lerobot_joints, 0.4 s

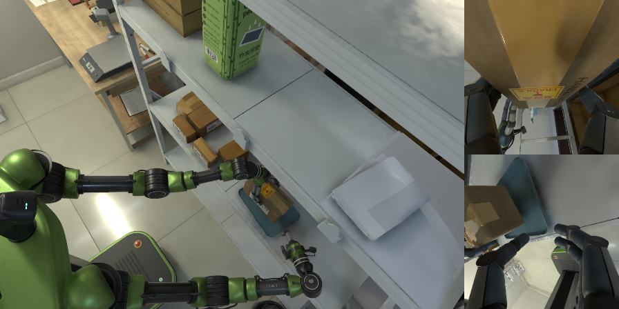R joints 37 52 55 -102 104 -77, 694 -448 102, 25 51 -82, -36 -74 -57, 39, tips 0 -29 145, 12 28 147, -12 28 146. L joints -30 65 39 -1 -48 -139, 783 -245 123, 10 -52 -85, 99 1 11, 106, tips 0 61 145, 12 -63 147, -12 -62 147. Torso joints 437. Camera 300 -444 1288, 36 34 -87, 77 -64 7
{"right_j1.pos": 36.5, "right_j2.pos": 52.1, "right_j3.pos": 54.6, "right_j4.pos": -102.0, "right_j5.pos": 104.3, "right_j6.pos": -76.5, "right_grip.pos": 31, "right_thumb_x.pos": 0.0, "right_thumb_y.pos": -28.5, "right_thumb_z.pos": 145.3, "right_index_x.pos": 11.5, "right_index_y.pos": 28.1, "right_index_z.pos": 146.5, "right_middle_x.pos": -11.5, "right_middle_y.pos": 28.0, "right_middle_z.pos": 146.4, "left_j1.pos": -29.8, "left_j2.pos": 64.8, "left_j3.pos": 38.7, "left_j4.pos": -1.2, "left_j5.pos": -48.4, "left_j6.pos": -139.0, "left_grip.pos": 84, "left_thumb_x.pos": 0.0, "left_thumb_y.pos": 60.6, "left_thumb_z.pos": 145.2, "left_index_x.pos": 11.5, "left_index_y.pos": -63.4, "left_index_z.pos": 146.8, "left_middle_x.pos": -11.5, "left_middle_y.pos": -62.0, "left_middle_z.pos": 147.3, "t1.pos": 436.6}

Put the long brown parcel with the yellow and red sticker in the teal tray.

{"right_j1.pos": 36.5, "right_j2.pos": 52.0, "right_j3.pos": 54.7, "right_j4.pos": -102.0, "right_j5.pos": 104.3, "right_j6.pos": -76.5, "right_grip.pos": 31, "right_thumb_x.pos": 0.0, "right_thumb_y.pos": -28.3, "right_thumb_z.pos": 145.2, "right_index_x.pos": 11.5, "right_index_y.pos": 28.2, "right_index_z.pos": 146.6, "right_middle_x.pos": -11.5, "right_middle_y.pos": 27.9, "right_middle_z.pos": 146.5, "left_j1.pos": -30.8, "left_j2.pos": 65.0, "left_j3.pos": 37.2, "left_j4.pos": 1.2, "left_j5.pos": -47.0, "left_j6.pos": -141.6, "left_grip.pos": 73, "left_thumb_x.pos": 0.0, "left_thumb_y.pos": 26.3, "left_thumb_z.pos": 146.2, "left_index_x.pos": 11.5, "left_index_y.pos": -30.0, "left_index_z.pos": 147.9, "left_middle_x.pos": -11.5, "left_middle_y.pos": -31.4, "left_middle_z.pos": 148.3, "t1.pos": 436.8}
